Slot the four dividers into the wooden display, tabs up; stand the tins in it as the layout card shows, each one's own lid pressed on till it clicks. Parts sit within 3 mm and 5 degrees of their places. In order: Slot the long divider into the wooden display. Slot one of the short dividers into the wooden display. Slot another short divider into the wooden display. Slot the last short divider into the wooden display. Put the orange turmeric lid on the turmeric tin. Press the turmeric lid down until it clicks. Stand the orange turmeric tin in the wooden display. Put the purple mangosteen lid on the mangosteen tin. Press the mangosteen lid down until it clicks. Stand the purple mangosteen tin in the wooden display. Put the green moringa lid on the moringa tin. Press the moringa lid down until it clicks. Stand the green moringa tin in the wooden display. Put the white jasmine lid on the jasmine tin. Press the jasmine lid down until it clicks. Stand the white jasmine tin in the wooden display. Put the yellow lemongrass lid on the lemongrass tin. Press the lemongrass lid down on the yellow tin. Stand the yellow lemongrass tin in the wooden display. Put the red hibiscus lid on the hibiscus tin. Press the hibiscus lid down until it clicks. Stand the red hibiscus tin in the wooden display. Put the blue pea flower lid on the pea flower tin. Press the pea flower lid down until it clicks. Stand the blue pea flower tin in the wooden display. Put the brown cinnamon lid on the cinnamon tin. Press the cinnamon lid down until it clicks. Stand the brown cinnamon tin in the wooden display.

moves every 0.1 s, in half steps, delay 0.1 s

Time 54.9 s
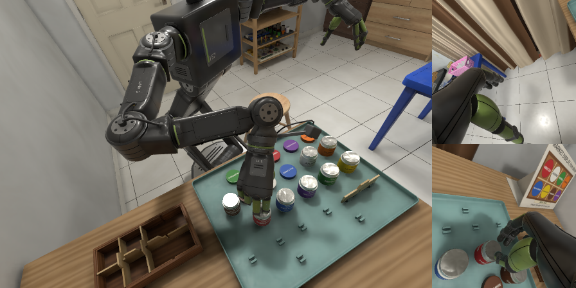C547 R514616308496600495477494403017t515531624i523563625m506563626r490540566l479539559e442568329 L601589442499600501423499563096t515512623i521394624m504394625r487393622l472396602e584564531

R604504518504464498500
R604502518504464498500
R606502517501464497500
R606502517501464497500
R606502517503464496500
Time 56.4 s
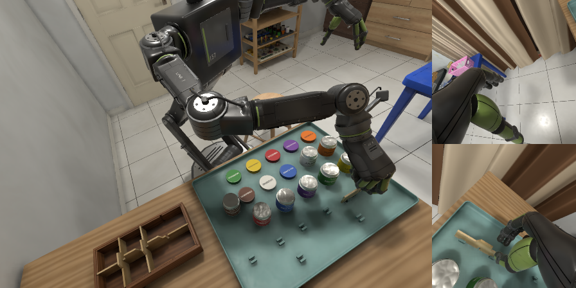C547 R574619318500600500545500411017t515531624i523563625m506563626r490540566l479539559e485569339 L601589442499600501423499563096t515512623i521394624m504394625r487393622l472396602e584564531

hold
R496500500
hold
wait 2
R497518499
R497538499
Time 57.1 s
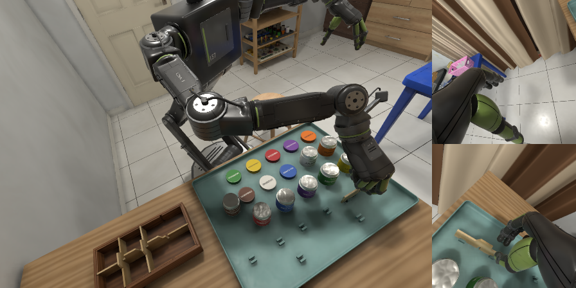C547 R574620318500600500545500411017t515531624i523563625m506563626r490540566l479539559e484570339 L601589442499600501423499563096t515512623i521394624m504394625r487393622l472396602e584564531

R497548499
R497542499
R496536500
R496526500
R497512499
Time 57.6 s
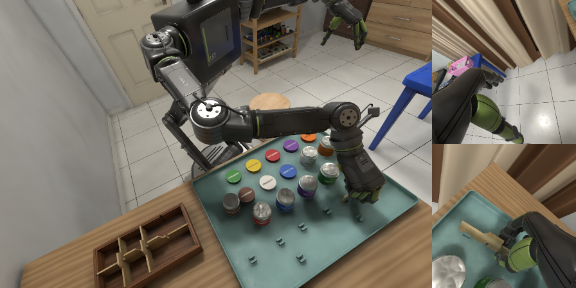C547 R574631318500600500545500411017t515531624i523563625m506563626r490540566l479539559e485574341 L601589442499600501423499563096t515512623i521394624m504394625r487393622l472396602e584564531

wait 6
R498496501
hold
hold
hold
Rt500504500i500496500m500494499
hold
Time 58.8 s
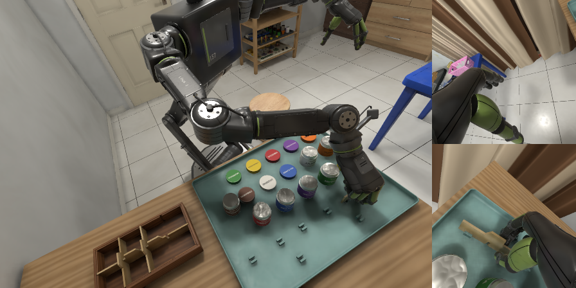C547 R574631318500600500545500411015t515532624i523562625m506562625r490540566l479539559e485575341 L601589442499600501423499563096t515512623i521394624m504394625r487393622l472396602e584564531

Ri500496500m500495500
Rt500503500i500496500m500496500
Rt500503500i500496500m500496500
Rt500503500i500496500m500495500
Rt500504500i500495500m500495500
